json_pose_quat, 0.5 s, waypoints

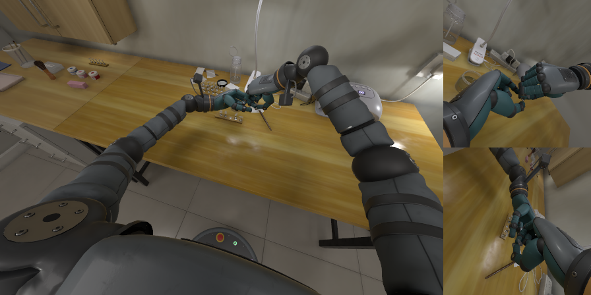R 561 35 859, 21 -3 -98, 17 99 0, 0, tips 17 36 107, 19 52 108, 6 43 73, -10 40 65, -21 39 58. L 560 54 860, -17 -98 -14, -99 17 1, 10, tips 16 -28 124, 15 -64 125, 6 -43 74, -10 -40 66, -21 -39 60. Camera 124 23 1222, 53 17 -83, 31 -95 0
{"right": {"position": [0.561, 0.035, 0.859], "rotation": [0.105, 0.084, 0.991, -0.008], "gripper": 0.000, "thumb": [0.017, 0.036, 0.107], "index": [0.019, 0.052, 0.108], "middle": [0.006, 0.043, 0.073], "ring": [-0.010, 0.040, 0.065], "little": [-0.021, 0.039, 0.058]}, "left": {"position": [0.560, 0.054, 0.860], "rotation": [0.504, 0.487, -0.576, 0.421], "gripper": 0.010, "thumb": [0.016, -0.028, 0.124], "index": [0.015, -0.064, 0.125], "middle": [0.006, -0.043, 0.074], "ring": [-0.010, -0.040, 0.066], "little": [-0.021, -0.039, 0.060]}}

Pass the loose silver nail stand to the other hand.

{"right": {"thumb": [0.017, 0.037, 0.106], "index": [0.019, 0.050, 0.108]}, "left": {"position": [0.558, 0.037, 0.858], "gripper": 0.011, "thumb": [0.015, -0.029, 0.124], "index": [0.015, -0.065, 0.125], "middle": [0.006, -0.043, 0.075], "ring": [-0.010, -0.041, 0.066]}}
